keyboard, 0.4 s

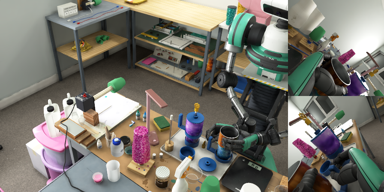R 341 978 995, -70 26 -67, -69 1 72, 11, tips 15 33 124, 23 59 125, 6 59 125, -10 41 57, -22 41 51. L 396 898 942, -88 2 48, 48 3 88, 74, tips 18 -1 124, 21 -90 125, 4 -89 125, -13 -90 122, -27 -92 108. Base. Camera 1051, 0 58 81, 100 0 0

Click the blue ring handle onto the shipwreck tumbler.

R> d2 r13 w2 q2 l1 x11 ring -1 2 -2 L> d6 r11 w3 e1 x15
